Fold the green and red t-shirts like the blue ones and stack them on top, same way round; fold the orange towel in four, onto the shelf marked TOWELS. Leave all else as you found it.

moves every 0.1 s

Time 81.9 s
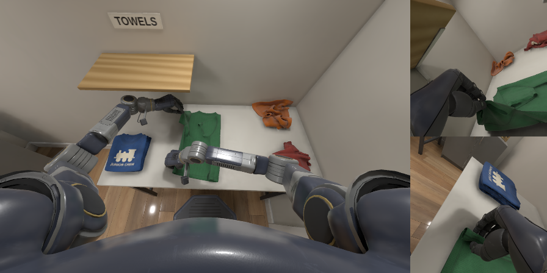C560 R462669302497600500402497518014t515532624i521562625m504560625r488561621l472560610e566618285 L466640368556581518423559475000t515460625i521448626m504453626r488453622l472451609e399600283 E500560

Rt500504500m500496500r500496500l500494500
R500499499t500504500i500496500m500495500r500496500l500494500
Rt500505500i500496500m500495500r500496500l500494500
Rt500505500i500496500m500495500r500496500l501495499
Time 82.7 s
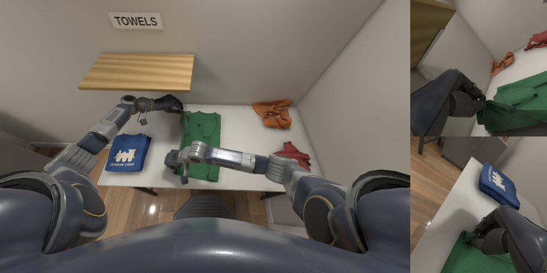C560 R461669302496600500402496518000t515538625i521555626m504552626r488552621l473549609e566618285 L466640368556581518423559475000t515460625i521448626m504453626r488453622l472451609e399600283 E500560

Rt500504499i500493499r500496500
Rt500506498i500496499m501496498
Rt501517494i499492497m501494497r500498500
Rt502527490i499488495m501492496
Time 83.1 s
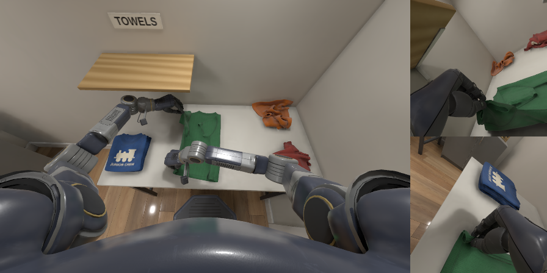C560 R461669302497600500402496518000t515538626i521553626m504550627r488548622l473549609e566618285 L466640368556581518423559475000t515460625i521448626m504453626r488453622l472451609e399600283 E500560

Rt503533486i498484493m501490494
hold
R501498499i499484493 L502500498
R501496499501500501500t505530487m502491495 L505501498
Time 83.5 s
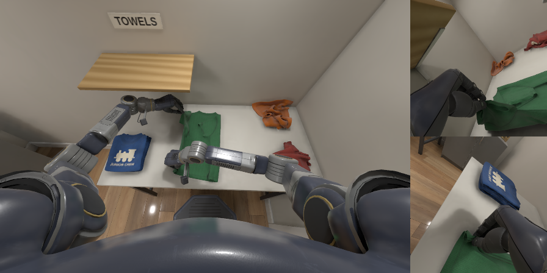C560 R461669302497600500402497518000t513540625i516554626m502549626r488547622l473549609e566618285 L467640368556581518423559475000t515460625i521448626m504453626r488453622l472451609e399600283 E500560

R502495499501500503500 L507503498500501501500
R503494498501500504500 L510504498500501502500
R504492498501500504500 L512505498
R505492498501500504500 L514506497499500502500
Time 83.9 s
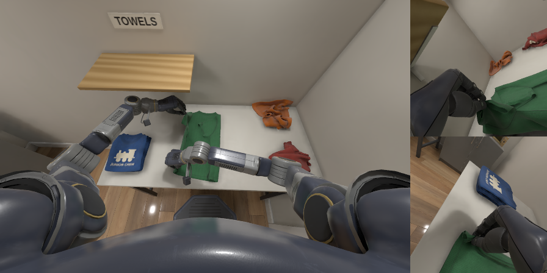C560 R462666302492600502402492518000t514541625i518554626m502549626r488547622l473549609e568619283 L470642368555582517422557476000t515460625i521448626m504453626r488453622l472451609e401601283 E500560

R506493498500500504500 L515507497499501503500
R506494498500500504500 L516507497500501503500
R507495498501500505500 L517508498499502504500e506497509
R509496498501500505500 L519509497499503505500e506494513
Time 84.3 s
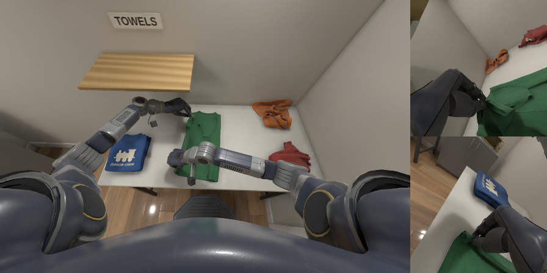C560 R464663302485599503403485517000t514541625i518554626m502549626r488547622l473549609e573620279 L477646367551585515419553476000t515460625i521448626m504453626r488453622l472451609e403601286 E500560

R511496497501500505500 L521509497499503505500
R512496497501499505500 L522510497499503506500
R513497497501500505500 L522511497499503506500
R513498497501500505500 L523512497499503506500
